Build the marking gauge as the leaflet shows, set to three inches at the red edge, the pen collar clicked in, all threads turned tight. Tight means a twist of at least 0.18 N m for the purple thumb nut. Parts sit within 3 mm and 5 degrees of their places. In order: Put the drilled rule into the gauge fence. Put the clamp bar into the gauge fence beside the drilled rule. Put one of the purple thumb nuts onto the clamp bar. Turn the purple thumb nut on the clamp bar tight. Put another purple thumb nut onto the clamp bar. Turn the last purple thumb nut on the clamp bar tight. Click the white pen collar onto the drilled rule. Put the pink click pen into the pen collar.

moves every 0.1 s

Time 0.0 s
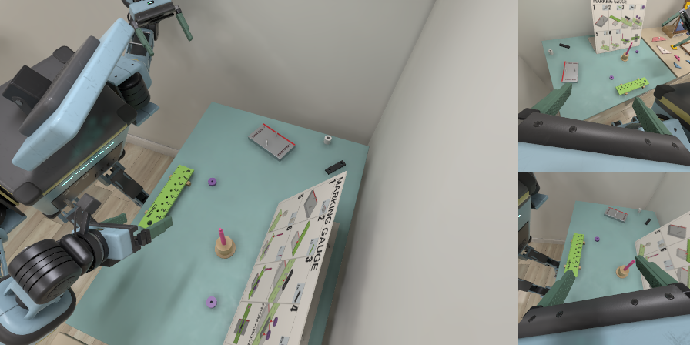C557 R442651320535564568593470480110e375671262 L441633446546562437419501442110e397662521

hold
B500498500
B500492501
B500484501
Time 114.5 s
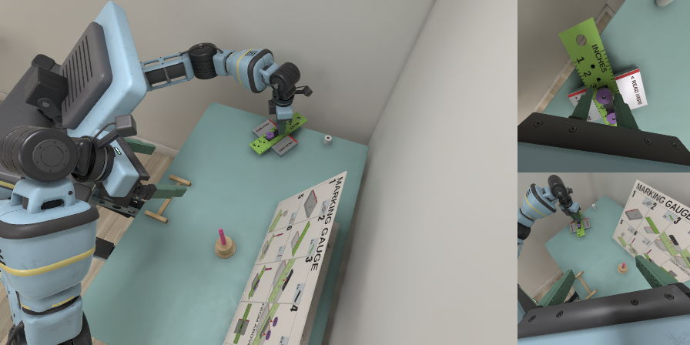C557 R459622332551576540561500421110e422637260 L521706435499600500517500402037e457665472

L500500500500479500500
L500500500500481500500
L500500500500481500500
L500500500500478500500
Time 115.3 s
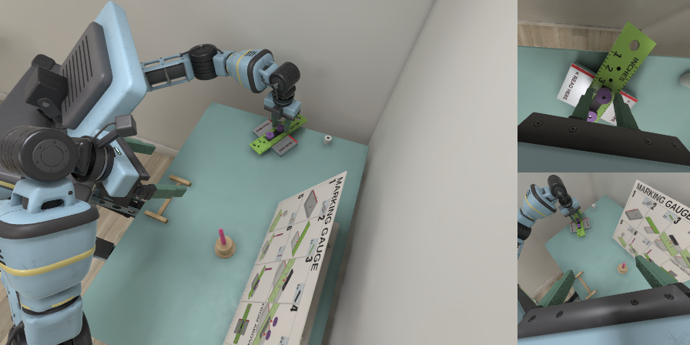C557 R459622332551576540561500421110e422637260 L521706435500600500591500459037e457666472

L500500500500441500500
L500500500500444500500e500498500
L500500500500460500500
L500500500500477500463
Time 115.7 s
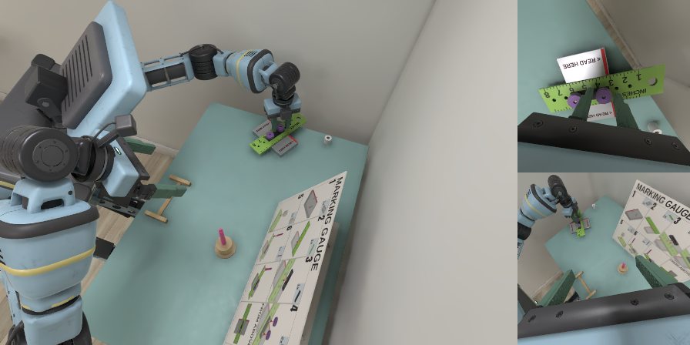C557 R459622332551576540561500421110e422637260 L521706434500600500594500533037e457666472

L500501500500490500500
hold
hold
hold
hold
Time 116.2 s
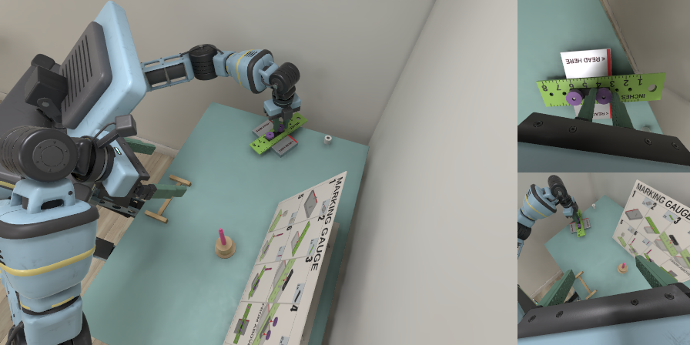C557 R459622332551576540561500421110e422637260 L521706434500600501591500542026e457666472

L500500500500523500500
L500501500500546501500
L500502500500555501500
L500502500500556500500
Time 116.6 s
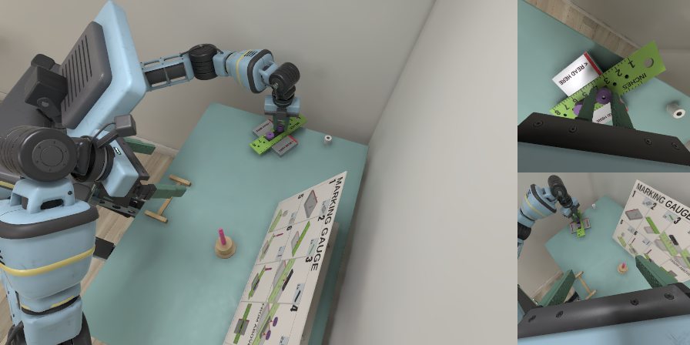C557 R459622332551576540561500421110e422637260 L521706434500600500598500479026e457666472

L500502500500557500500
L500502500500556500500
L500502500500556500500
L500502500501556500500
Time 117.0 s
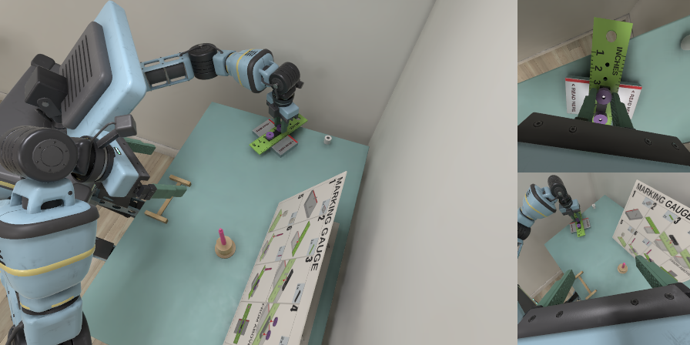C557 R459622332551576540561500421110e422637260 L521706434500600500550500413026e457666473

L500502500501556500500
L500502500500556500500
L500502500500557500500
L500502500501554500500
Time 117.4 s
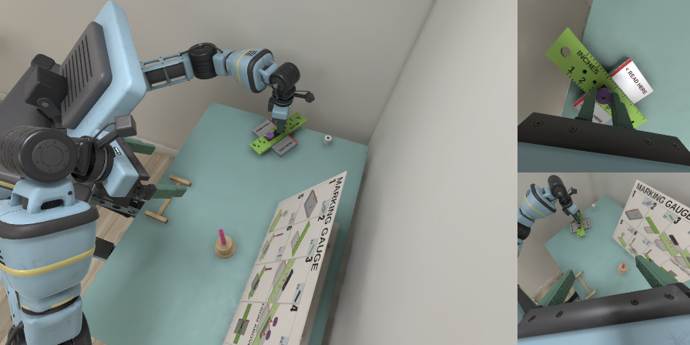C557 R459622332551576540561500421110e422637260 L521706434500600500469500405026e457665473

L500502500501541500500
L500502500500527500500
L500502500500520500500
L500502500501518500500
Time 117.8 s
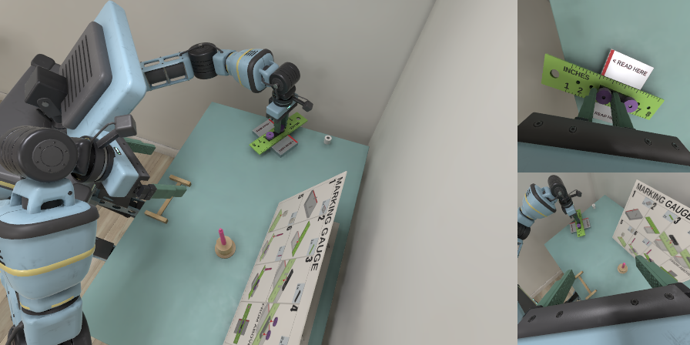C557 R459622332551576540561500421110e422637260 L521706434500600500434500425026e457665473

L500502500500518500500
L500502500500519500500
L500502500501519500500
L500502500500518500500
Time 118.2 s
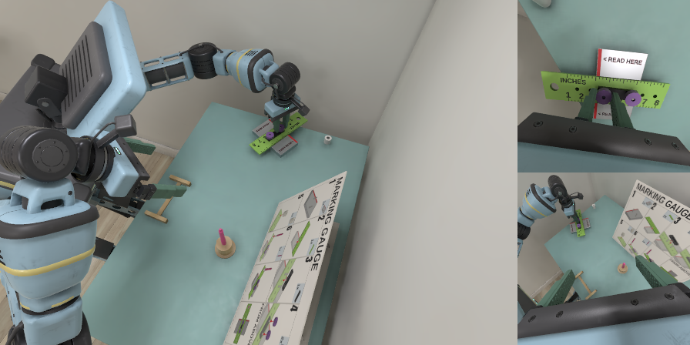C557 R459622332551576540561500421110e422637260 L521706434500600500416500446026e457665473

L500502500500518500500
L500502500500518500500
L500502500500519500500
L500502500500521500500
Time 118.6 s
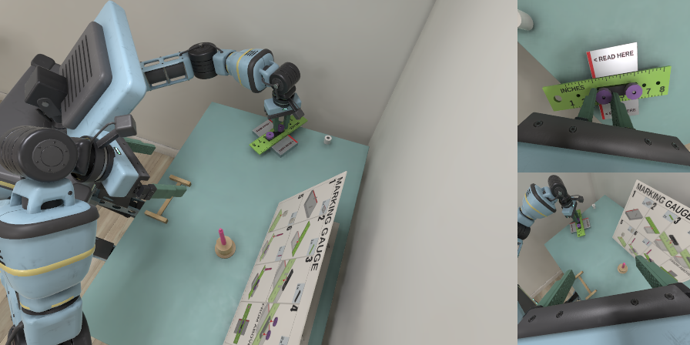C557 R459622332551576540561500421110e422637260 L521706434500600500404500472026e457665473

L500502500500534500500
L500502500500548500500
L500502500500554500500
L500502500500555500500e499496501
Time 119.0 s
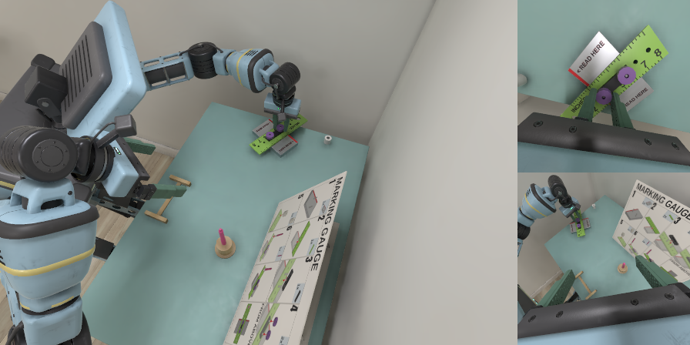C557 R459622332551576540561500421110e422637260 L521706434500600500408500540026e457665473

L500502500500556500500
L500502500500557500500
L500502500500557499500
L500502500500556499500
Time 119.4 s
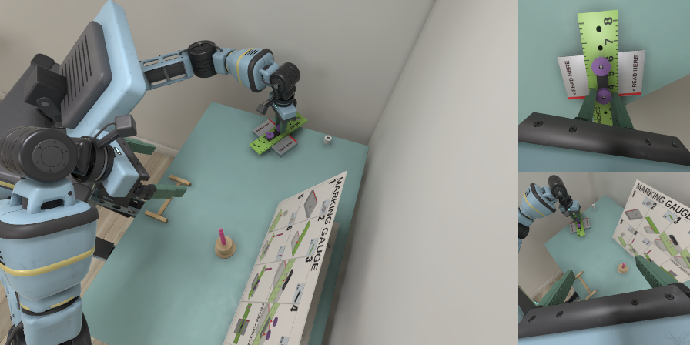C557 R459622332551576540561500421110e422637260 L521706434500600500469500595026e456663473

L500502500500556500500
L500502500500552500511
L500501500500529500500
L500499500500502500500
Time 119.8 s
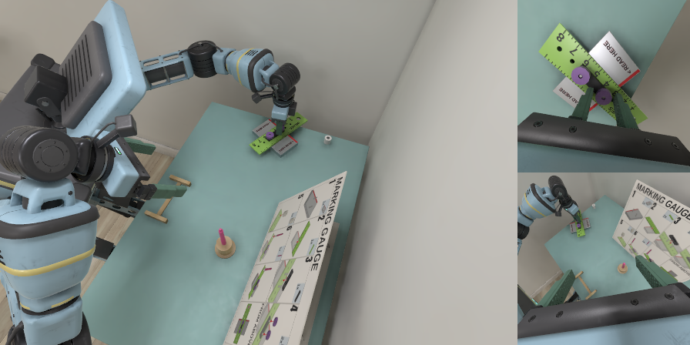C557 R459622332551577540561500421110e422637260 L521707435499600500524500597037e456664473

L500498500500473500500
L500499500500452500500
L500500500500443500500
L500500500500442500500
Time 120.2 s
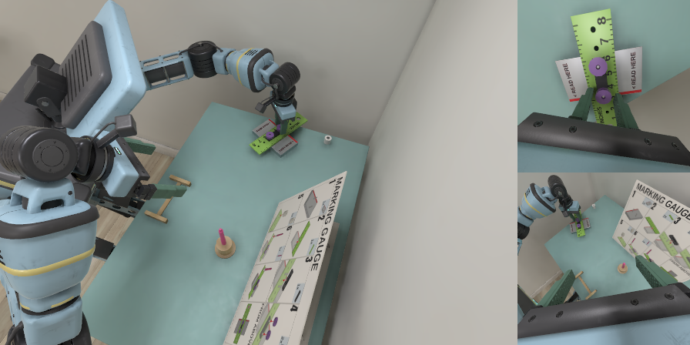C557 R459622332551576540561500421110e422637260 L521706435500600500457500590037e456664473

L500500500500443500500
L500501500500443500500
L500500500500442500500
L500500500500442500500e499498501
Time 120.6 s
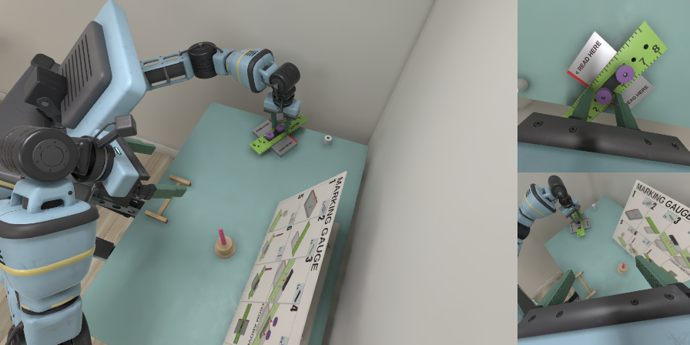C557 R459622332551576540561500421110e422637260 L521706434500600500403500526037e457665473

L500500500500442500500
L500500500500442500500
L500500500500442500500
L500500500500443500500
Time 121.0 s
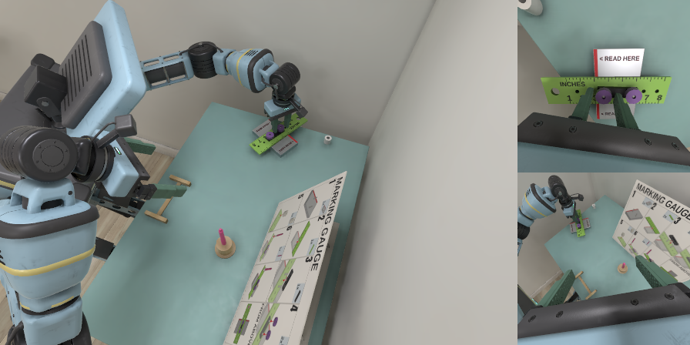C557 R459622332551576540561500421110e422637260 L521706435500600500417500444037e456664473

L500500500500443500500
L500500500500442500500
L500500500500442500500
L500500500500442500500
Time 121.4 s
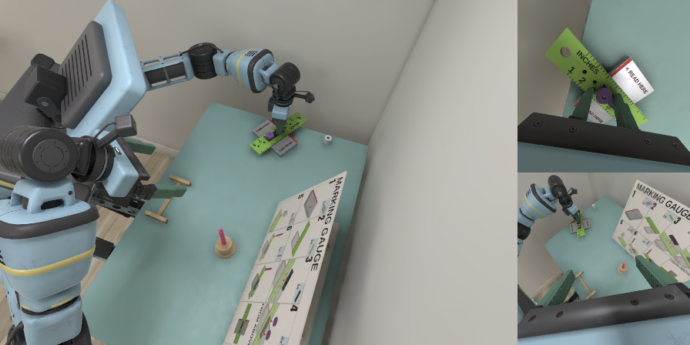C557 R459622332551576540561500421110e422637260 L521706435499600500488500401037e457665473

L500500500500442500500
L500500500500442500500
L500500500500442500500
L500500500500442500500
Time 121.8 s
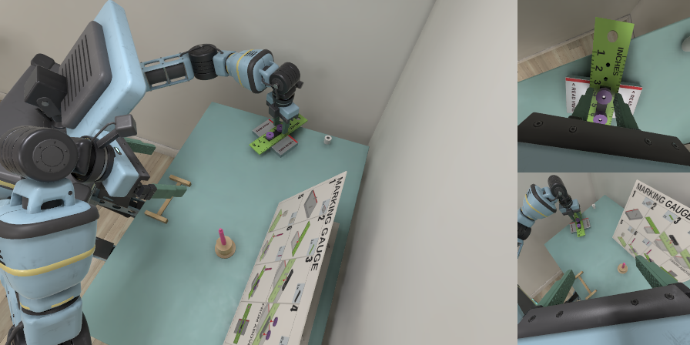C557 R459622332551576540561500421110e422637260 L521706435500600500568500427037e457666472

L500500500500443500500e499499501
L500500500500446500500
L500500500500460500500
L500501500500477500463
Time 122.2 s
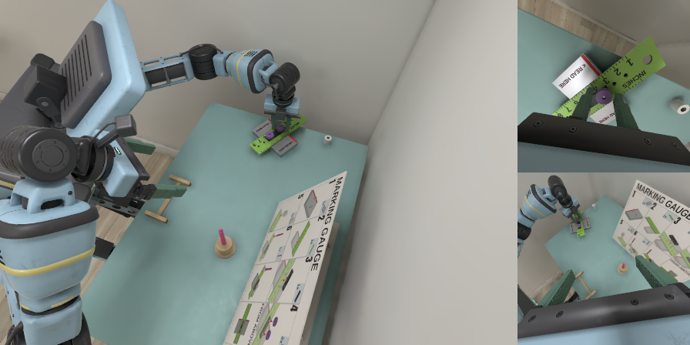C557 R459622332551576540561500421110e422637260 L521707435500600500599500485037e457666472

L500500500500490500500
hold
hold
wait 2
L500500500500525500500
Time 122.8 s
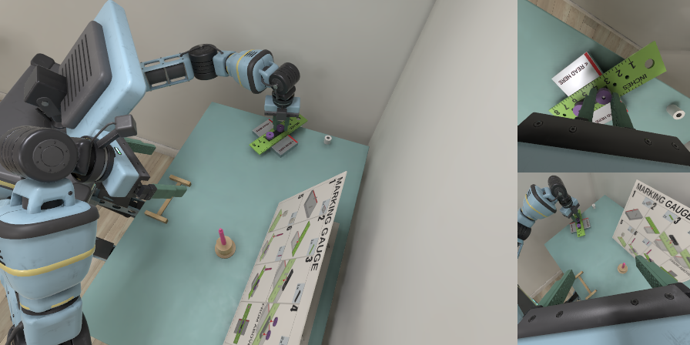C557 R459622332551576540561500421110e422637260 L521707434500600500600500491026e457666473

L500501500500549500500
L500502500500558500500
L500502500500558500500
L500503500500559500500
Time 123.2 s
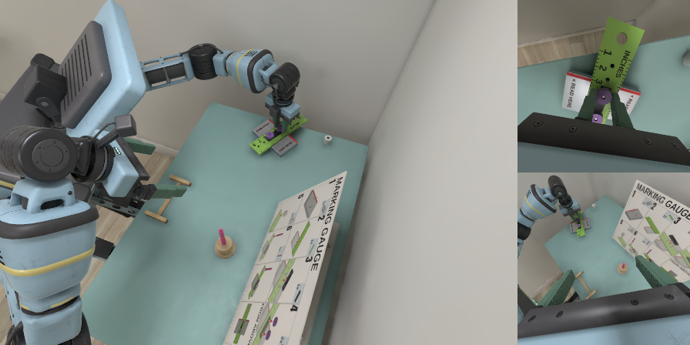C557 R459622332551576540561500421110e422637260 L521707434500600500564500423026e457666473

L500503500500559500500
L500503500501559500500
L500503500500559500500
L500503500500559500500
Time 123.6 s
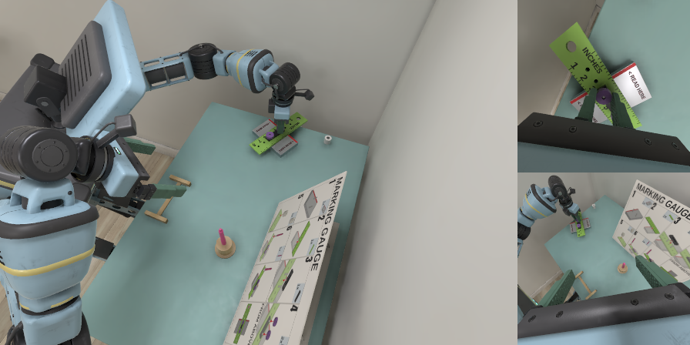C557 R459622332551576540561500421110e422637260 L521707434500600500482500402026e457665472

L500503500500560500500
L500503500500560500500
L500503500500559500500
L500503500500558500500
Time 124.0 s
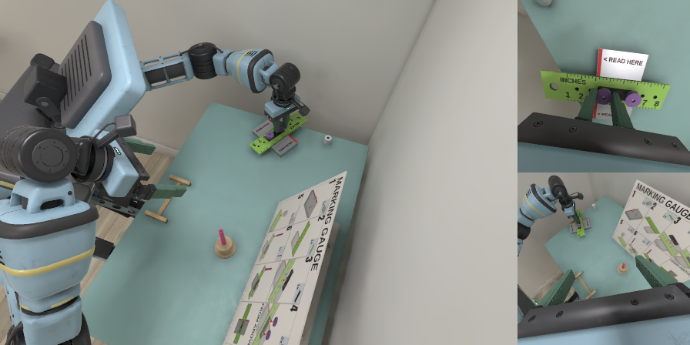C557 R459622332551576540561500421110e422637260 L521707434500600500413500452026e457665472

L500503500500559500500
L500503500500559500500
L500503500500559500500
L500503500500559500500
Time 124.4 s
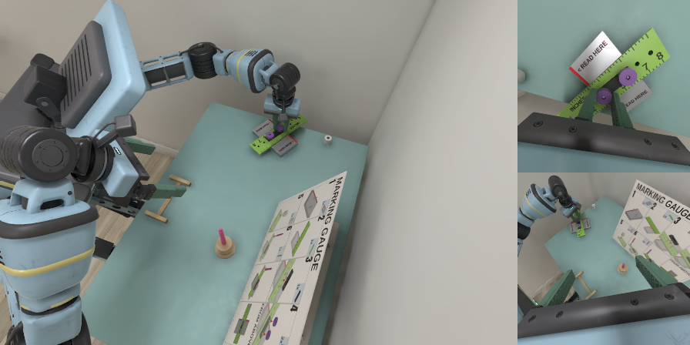C557 R459622332551576540561500421110e422637260 L521707434499600500407500536026e457665472

L500503500500558500500
L500503500500548500500
L500503500500536500500
L500503500500523500500e500497501
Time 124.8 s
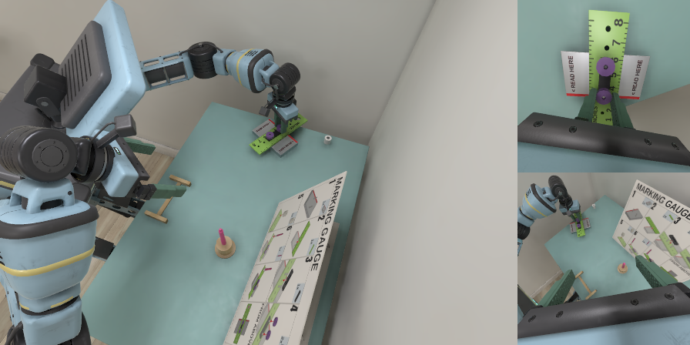C557 R459622332551576540561500421110e422637260 L521707434499600500452500588026e457664473

L500503500500514500500
L500503500500507500500
hold
hold
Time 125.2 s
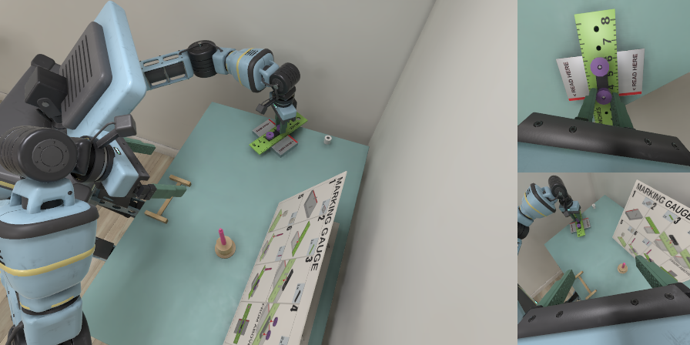C557 R459622332551576540561500421110e422637260 L521707434500600500462500593026e456663473

L500503500500508500500
L500504500500514500500
L500504500500513500500
L500504500500509500500
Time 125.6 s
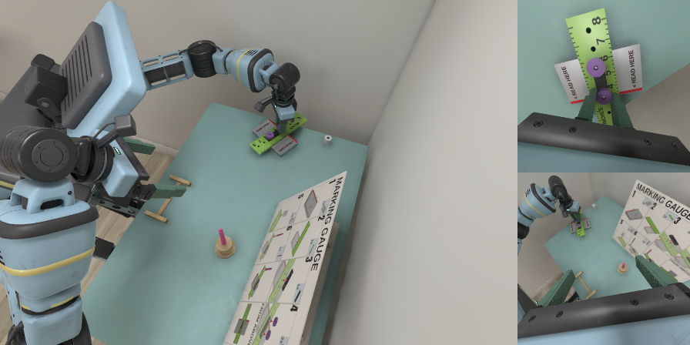C557 R459622332551576540561500421110e422637260 L521707434500600500474500597026e456663473

L500504500500506500500
hold
hold
L500500500500500500500
hold
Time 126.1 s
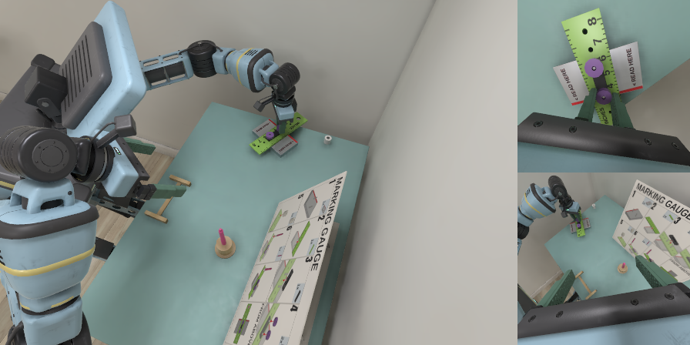C557 R459622332551576540561500421110e422637260 L521707434500600500478500598026e456663473

hold
hold
L500500500500500500514
hold
hold
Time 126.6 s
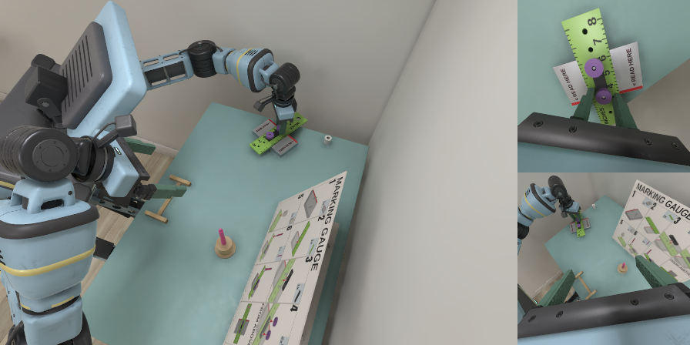C557 R459622332551576540561500421110e422637260 L521707434500600500478500598040e456663473

hold
hold
L500497500
L500493500
L501482499500499500503
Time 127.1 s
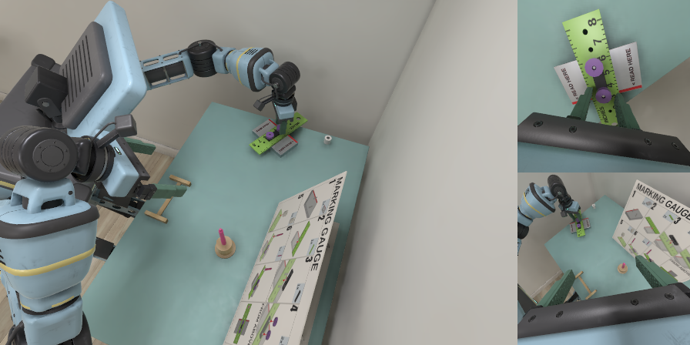C557 R459622332551576540561500421110e422637260 L521705434500600500478500598040e456663473

L502472499500497499500
L510472497496485493500
L521479495492470487500
L527487494488460485500
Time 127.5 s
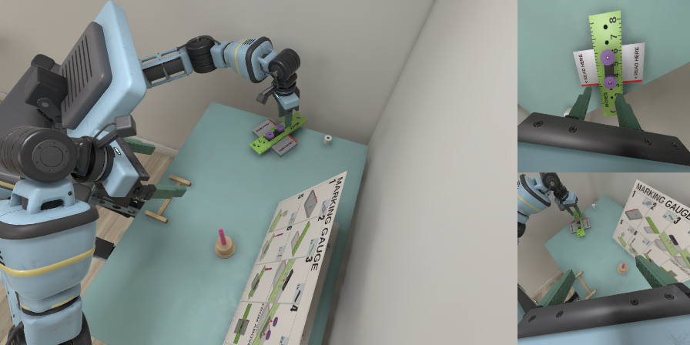C557 R459622332551576540561500421110e422637260 L526695433510599496457509590043e456659473

L529491491485458486500
L529495491482458490500
L528496492479458494500
L528496493477458497500
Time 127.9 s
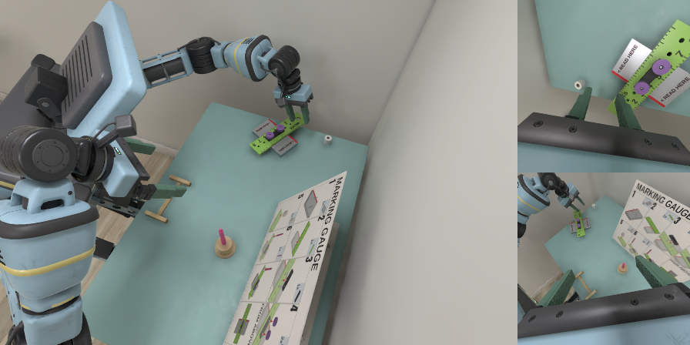C557 R459622332551576540561500421110e422637260 L538692430532594485417535542043e456661473

L528497492476458500500
L528499491475459502500
L528500492474460504500
L527501492473462505500
